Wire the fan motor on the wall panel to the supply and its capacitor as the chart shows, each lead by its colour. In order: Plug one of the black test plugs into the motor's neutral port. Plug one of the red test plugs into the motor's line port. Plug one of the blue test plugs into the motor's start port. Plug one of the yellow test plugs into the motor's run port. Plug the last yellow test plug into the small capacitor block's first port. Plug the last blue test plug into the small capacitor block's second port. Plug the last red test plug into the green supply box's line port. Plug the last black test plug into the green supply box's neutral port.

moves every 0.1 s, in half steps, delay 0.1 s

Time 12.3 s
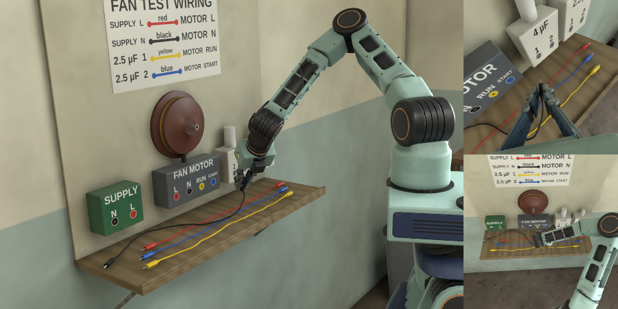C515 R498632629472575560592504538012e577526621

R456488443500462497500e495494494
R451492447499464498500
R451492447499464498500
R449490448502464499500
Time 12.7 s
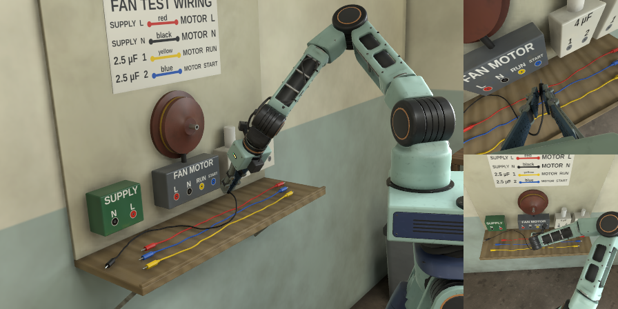C515 R488629617458575550578502562012e576524619

R444490452502466499500
R443492463499470498500
R451496484499482498500
R463498500
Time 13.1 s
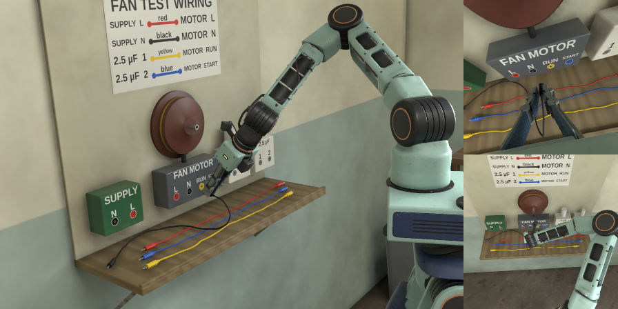C515 R476627608449576540561500579012e573523618

R479500505
hold
hold
hold
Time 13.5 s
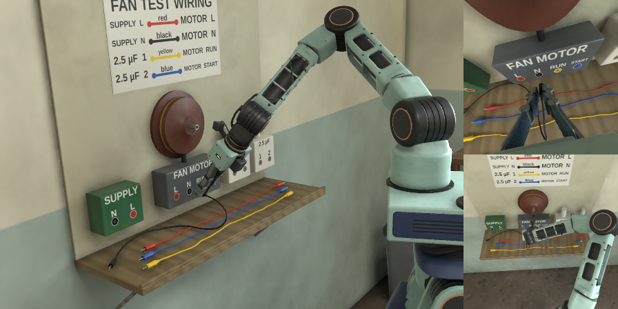C515 R472627608448576539560500580012e570524617

hold
hold
hold
hold
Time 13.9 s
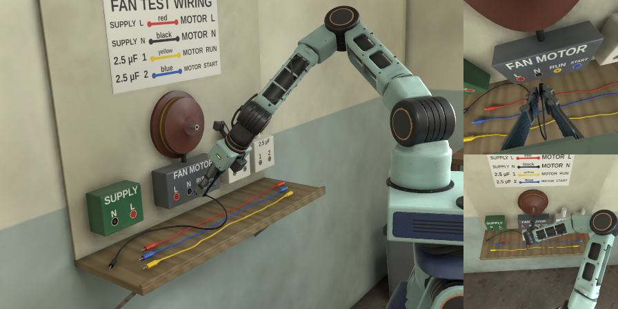C515 R472627608448576539560500580012e570524617

R497500502
R495498506
R495500506498500501500
R495500506
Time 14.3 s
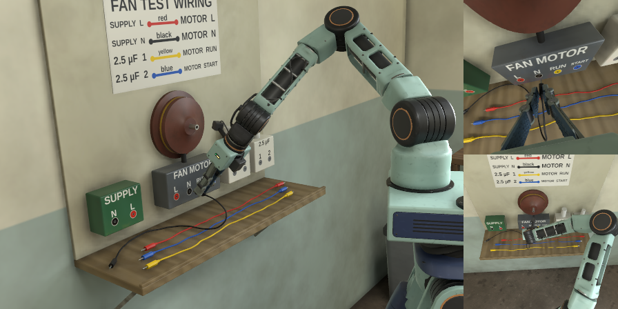C515 R471627609448576539560500580012e570524617

R492500506
R492500506
R492500506
R492500509
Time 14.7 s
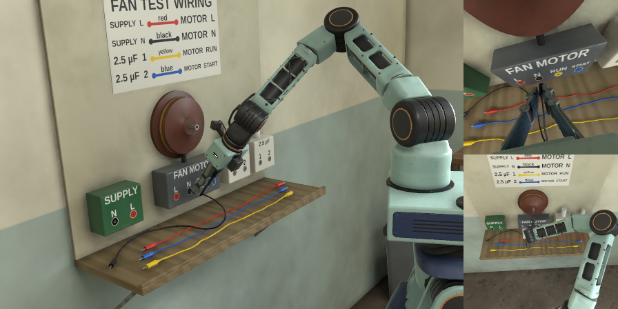C515 R470627611448576539560501580012e570525618

R490500507
R490500510
R485500513
R482500516
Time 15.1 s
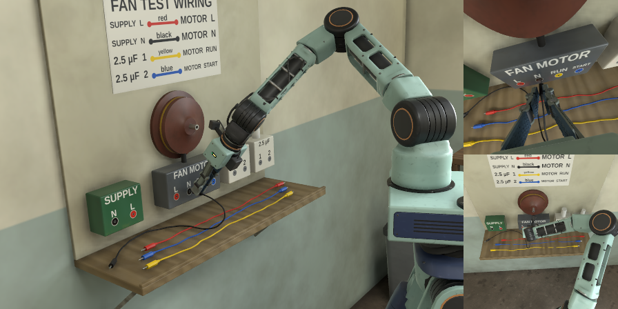C515 R469627611448577538561501580012e570525618

R498502501500500500500
R498502501502500503500
hold
hold
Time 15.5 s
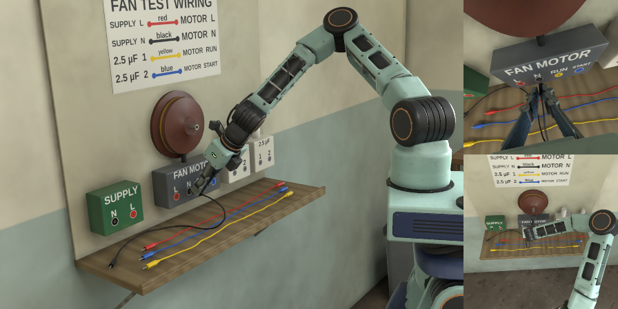C515 R469627611448576539561501580012e570525618

R498498504500500500500
hold
hold
R498498501501500502500
R502498499
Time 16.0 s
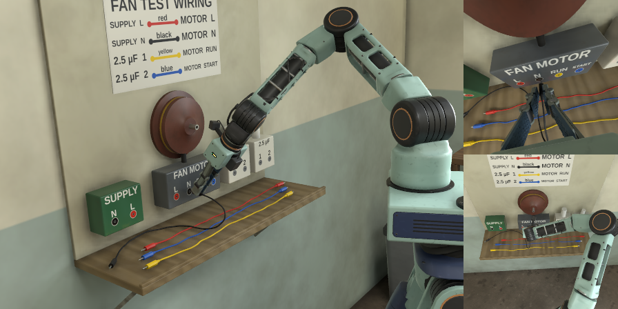C515 R469627611448577538560501580012e570525618

hold
hold
hold
R504500499496500495500
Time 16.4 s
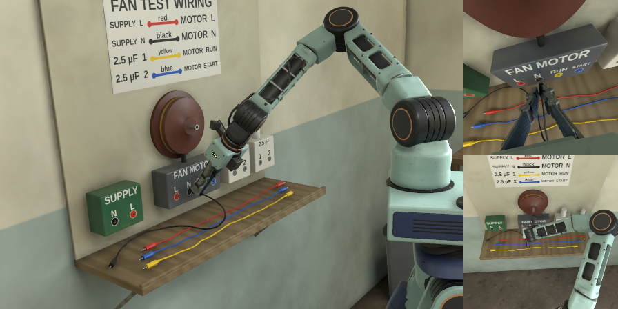C515 R469627611448576539560501580012e570525618

R505500496494500489500
R503498498492500486500
R499498498491500487500
R500500500493500490500
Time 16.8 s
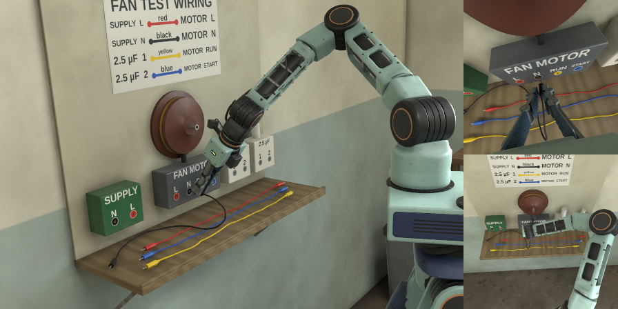C515 R470627611453581536561500580012e570523616

R500500500498500497500
hold
hold
R498500504
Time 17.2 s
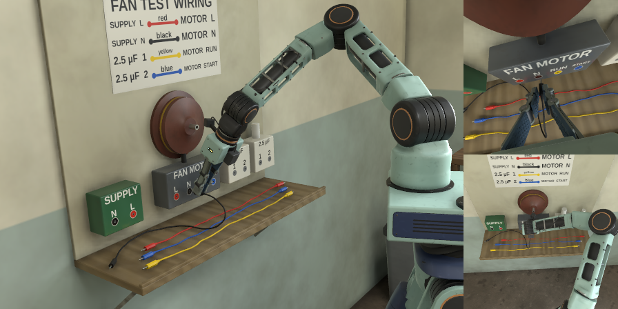C515 R470627610456583533561500580012e570523616

R495500506
R494500505
R495500504498500501500
R495500504
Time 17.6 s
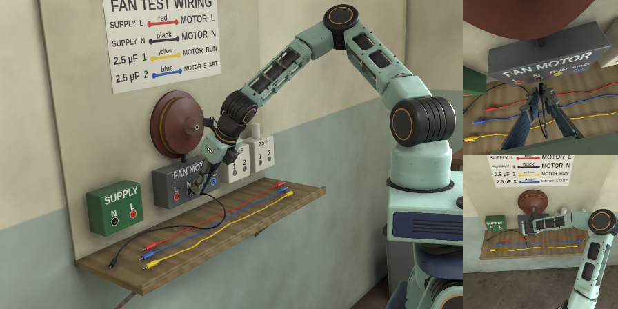C515 R469627612456583533561500580012e569523616

R495500504
R494500505
R492500506
hold
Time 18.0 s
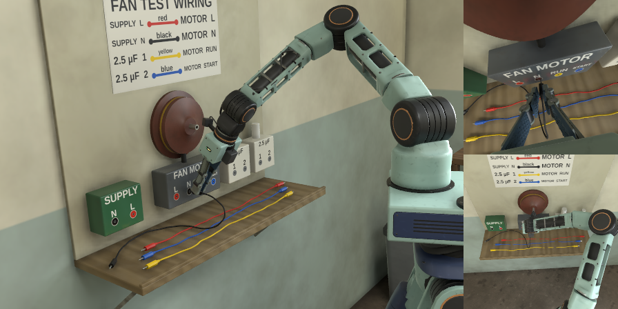C515 R469627612456584533561501579012e569524616

R492500506501500502500
hold
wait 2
R498500501
R503502498
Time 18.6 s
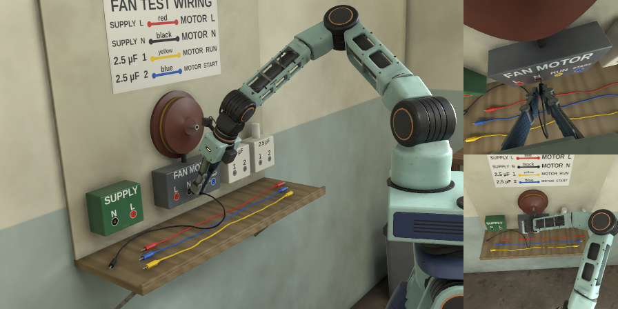C515 R469627612457584532561501579012e569524616

R505504496
R503506498
R498506501
R497502502
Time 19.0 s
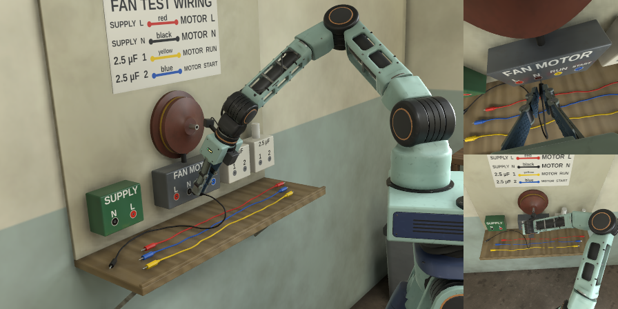C515 R469627611456583533561501579012e569523616

R495500504
R495500504
R494500505
hold
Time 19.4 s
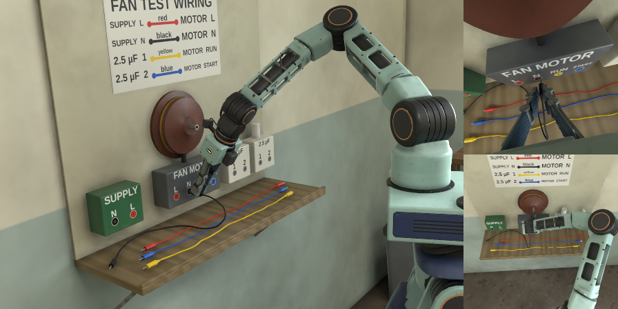C515 R469628612456584533561501579012e569524617

R494500505
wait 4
R498500501
R503498498
R505486496
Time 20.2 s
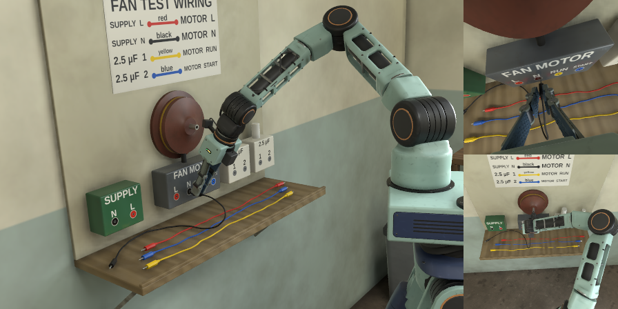C515 R469628612456584533561501579012e569524616

R503478498
R498484501
R495494504
R495500504
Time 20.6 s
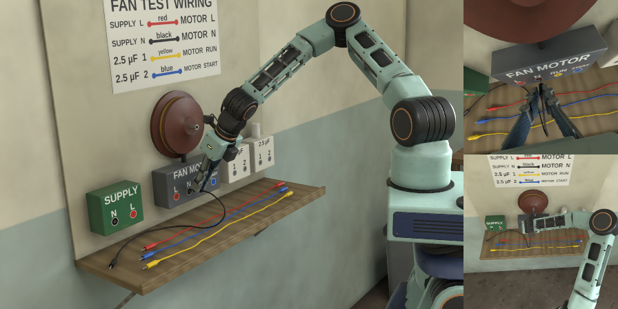C515 R469624611456583533561501579012e570522615

R495500504
R495500506
hold
hold
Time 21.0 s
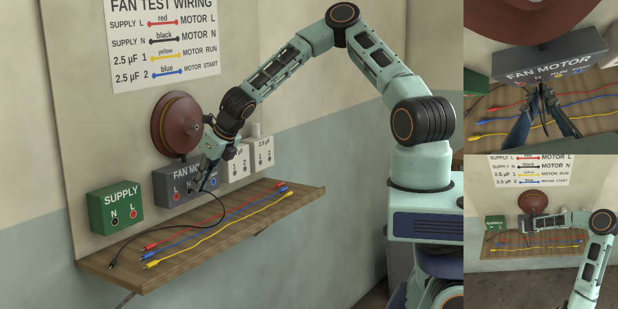C515 R469624612456584533561501579012e570522615

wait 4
R498500501
R503504498e501504504
R503516498e496512508
R502528499e490518507
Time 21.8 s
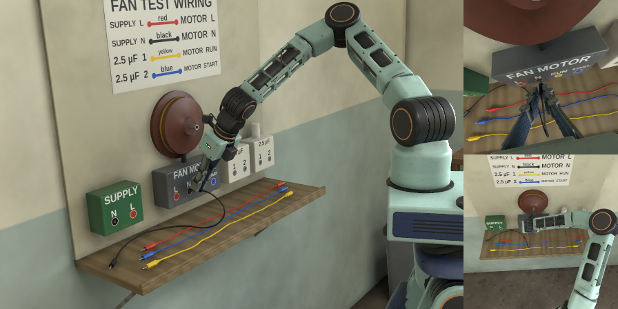C515 R469625612456583533561501579012e570522616

R498522501
R497508502
R497500502
R495500504
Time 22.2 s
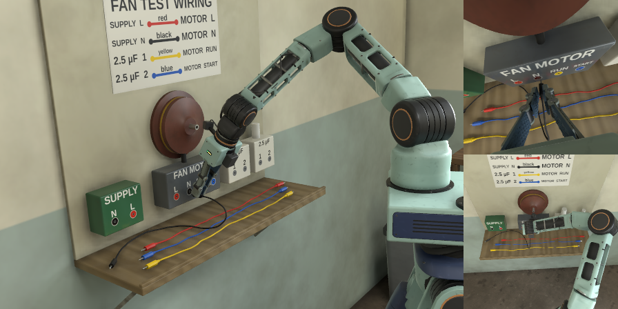C515 R469629612456584533561501579012e569525617

R494500505
R492500506
hold
hold
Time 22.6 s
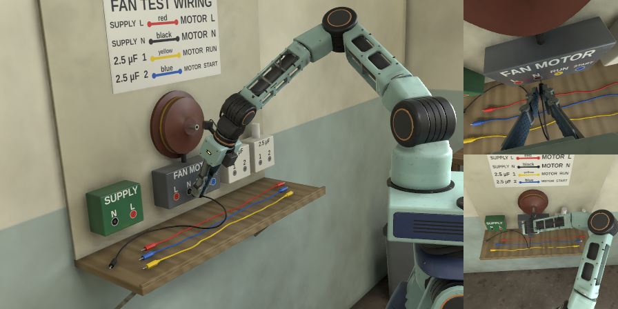C515 R469629612456584533561501579012e568525617

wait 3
R498500501
R503496498
R505480496
R502464496
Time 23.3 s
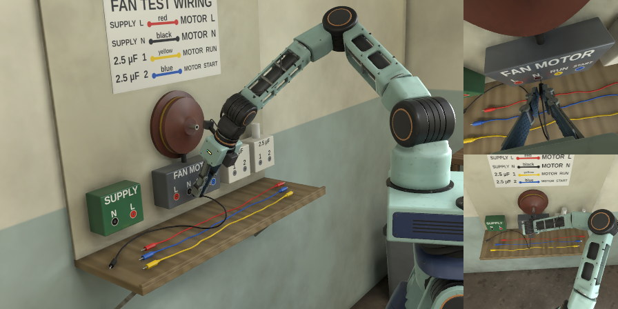C515 R469628612456583533561501579012e569524617

R500474500
R496490505
R494500505
R495500504
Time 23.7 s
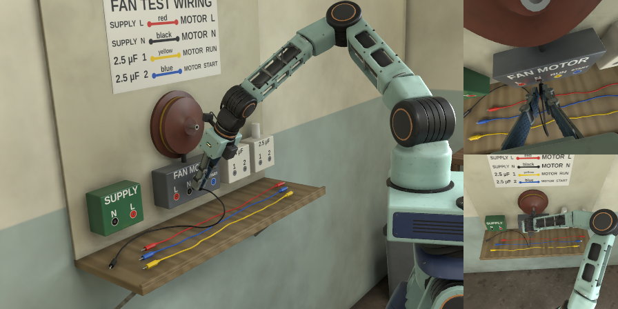C515 R469623612456584533561501579012e571521615

R494500505
hold
R494500505
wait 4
R503500498
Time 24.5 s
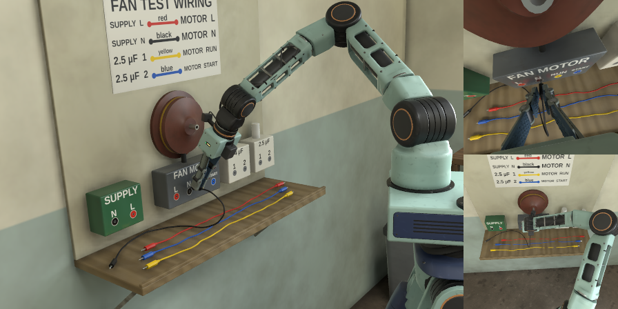C515 R469623612456584533561501579012e570521615

R510500493
R511502492
hold
hold
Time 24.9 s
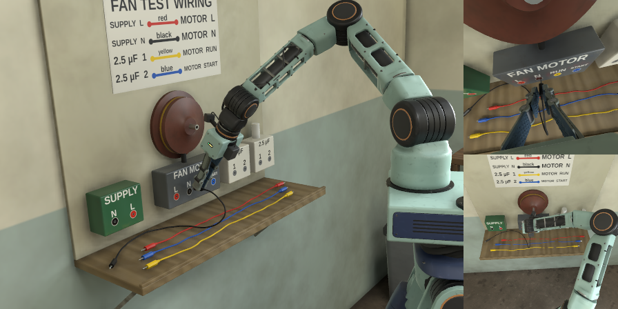C515 R470623611456583533561501579012e571520615

hold
R500504500502496503500e503506508
R502508499505492506500
R503510498507488510500
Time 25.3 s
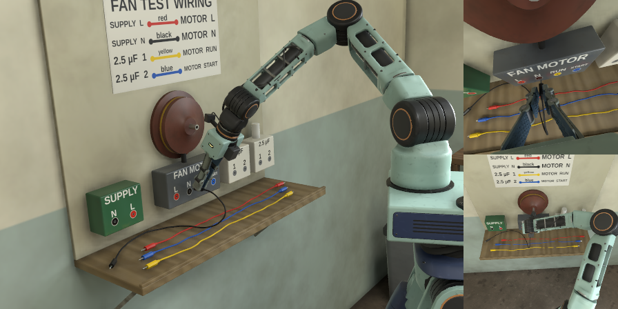C515 R470624611455583533560501580012e571521615

R503512498508486511500
R503512500508486511500
R503510500506488508500
hold
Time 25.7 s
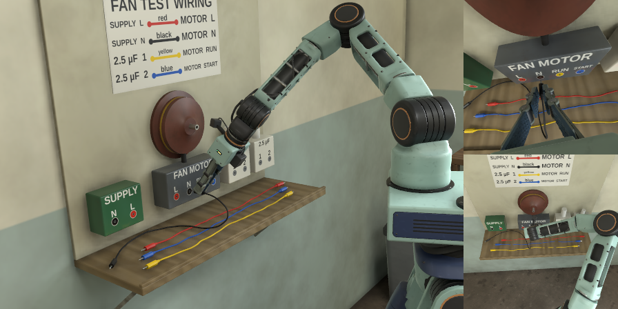C515 R471626610445577533552500586012e574523618

hold
R499500498
hold
R500500500500500503500
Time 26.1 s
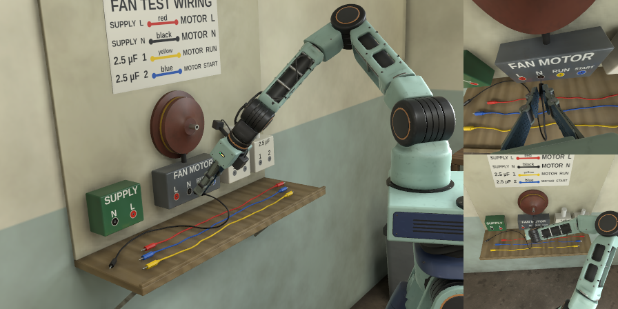C515 R471627610443576532549500587012e575523619

hold
R498502501
R495502504
R492500506
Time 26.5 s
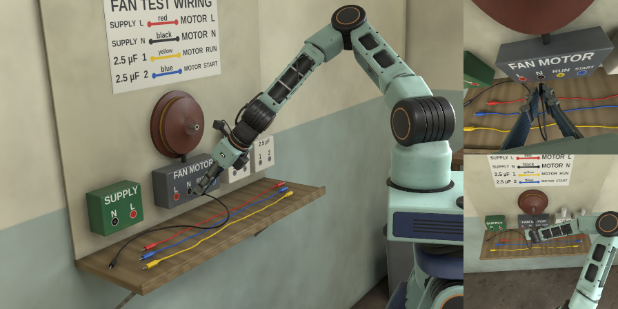C515 R471627610442575532549501587012e575524619

R492500506
R490500507
R490498507
R490498507
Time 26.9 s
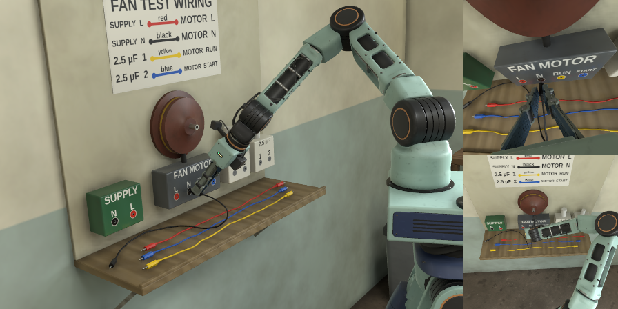C515 R469627612443575532549501587012e574524619

R489498508
R487498509
R487498509
R486498511
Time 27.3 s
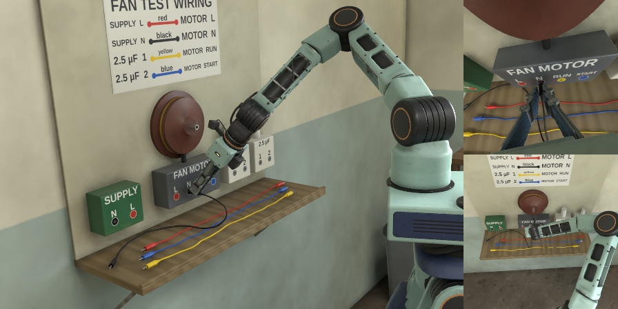C515 R468627613443576532549501587011e574525619

R482498513
R481498514
R498502501500500500500
R498500501502500503500
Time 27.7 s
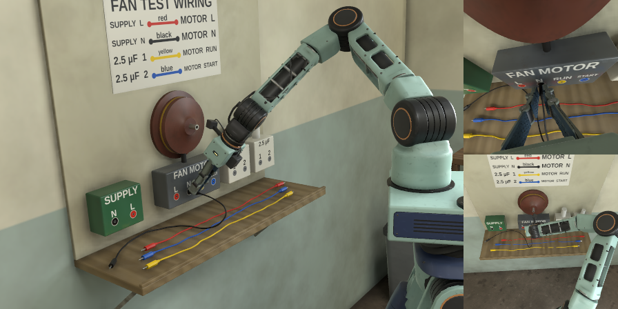C515 R467627613444576531550501587011e573525619

hold
hold
R498500501500498500500
hold
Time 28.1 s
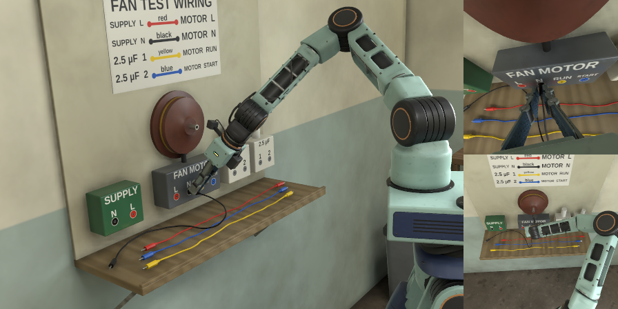C515 R467627613443576532550501587011e573525619

hold
R499498498501500502500
R500498497
R502498496501498502500
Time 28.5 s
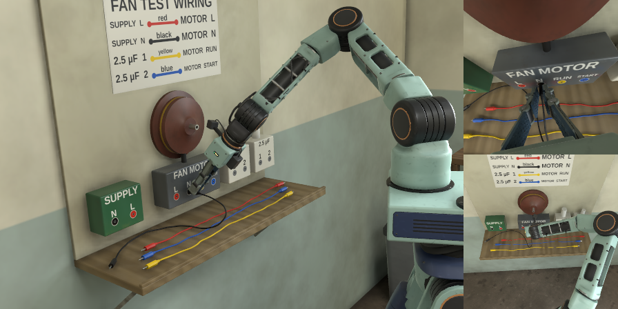C515 R467627613443576532550501587011e573525619

hold
hold
R502500496500500500515
R502500496500500500510
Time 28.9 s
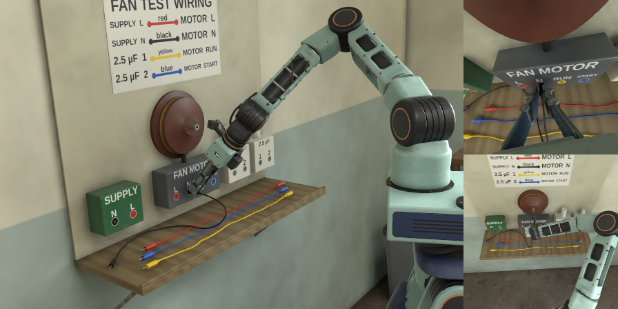C515 R467627613442575532549501587011e574525619

hold
hold
R503496500
R511484492
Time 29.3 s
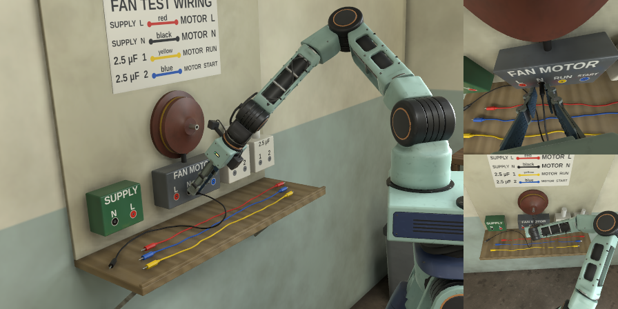C515 R467627613442575532549501587022e573525619

R523474488500502500500
R541470505498514501500
R553474525498524501500
R555484541497532500500
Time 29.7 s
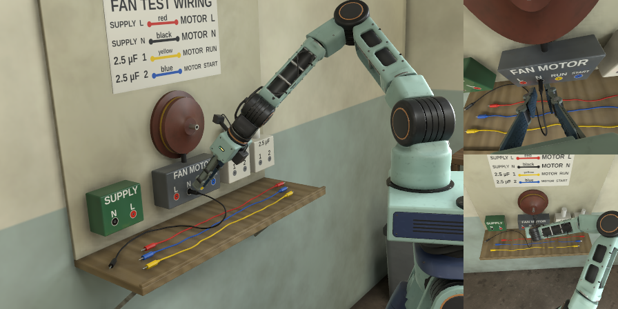C515 R472622612443575534553501585022e578520617

R551494549497536500500
R548498552497536500500
R550498555497536500500
R549496553498536501500e516496501
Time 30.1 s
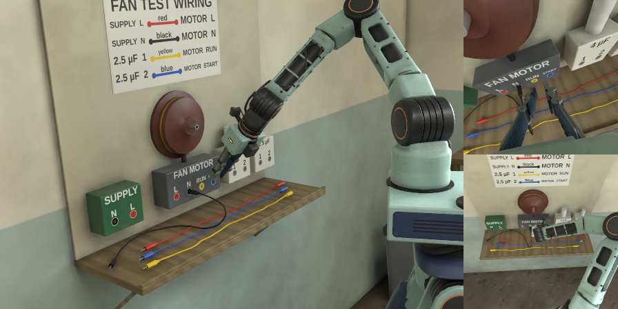C515 R484620622453576546573503568022e583516615

R549496553498536501500
R549498553497536500500
R548502554497536500500
R546510556498536501500
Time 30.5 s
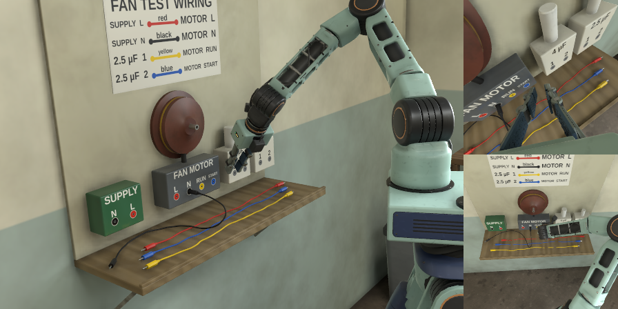C515 R495619634467576555588505546022e586514615

R543516558498536501500e501516514
R537520557497534500500
R538522559497536500500
R537522557498536501500
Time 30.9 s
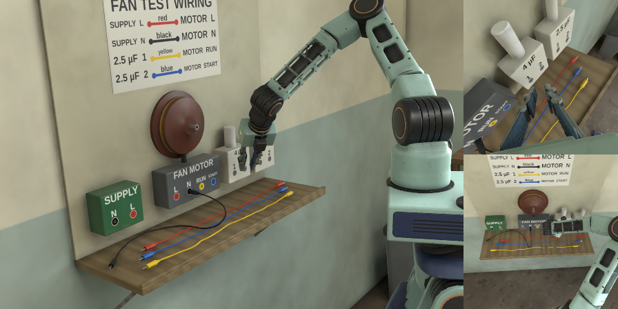C515 R505622647482577561598506521022e587517617

R537522557498536501500e497526520
R538524559497534500500
R538524559497534500500
R537522557498536501500
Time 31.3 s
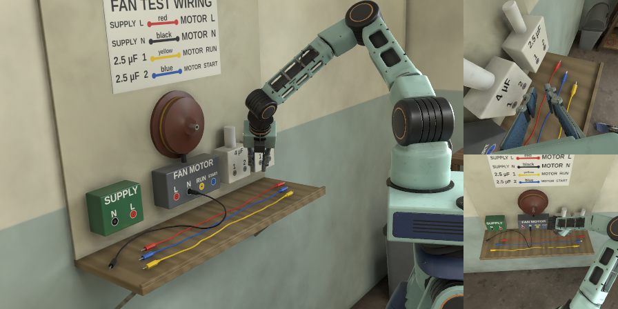C515 R513627660499579562600507493022e586522621

R537522557498536501500e495530521
R537524557497536502500e497534522
R535526554497534502500e494536519
R529536543497534500500e484542519
